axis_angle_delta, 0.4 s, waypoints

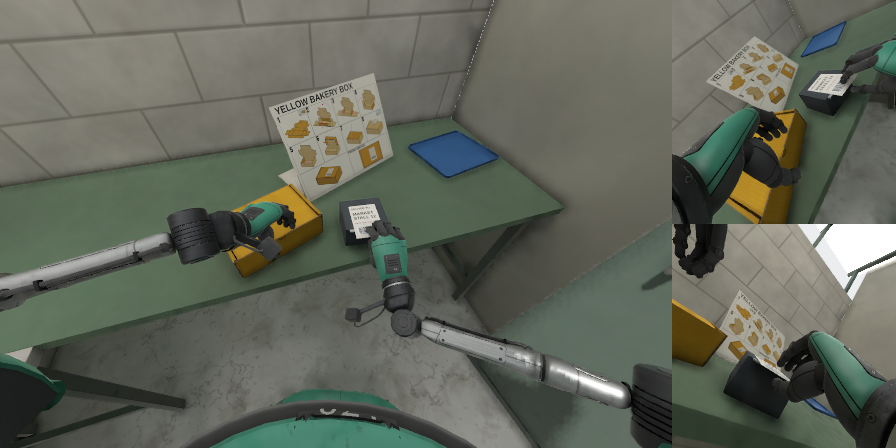R 486 -54 82, 85 20 -49, 48 11 87, 18, tips 15 30 125, 21 63 126, 4 64 125, -12 64 122, -28 66 109. L 427 149 136, 17 -14 -97, -95 25 -21, 60, tips 15 -9 124, 21 -84 125, 4 -85 125, -12 -85 122, -27 -84 111. Base. Head 4 46. Camera 105 6 568, 65 5 -76, 7 -100 0

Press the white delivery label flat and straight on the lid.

right position: 1.4 0.5 -0.4; rotation: 0.67 -0.11 0.74 0.4; gripper: 0.4; thumb: 0.0 0.8 0.0; index: 0.0 -0.9 0.0; middle: 0.0 -0.7 0.0; ring: 0.0 -0.8 0.0; little: 0.0 -0.9 0.0
left position: 0.0 0.0 0.1; rotation: -0.62 0.45 -0.64 0.4; gripper: 6.0; thumb: 0.0 0.0 0.0; index: 0.0 0.0 0.0; middle: 0.0 0.0 0.0; ring: 0.0 0.0 0.0; little: -0.1 -0.3 -0.2
base: 0.0 0.0 0.0
head: -0.1 0.0
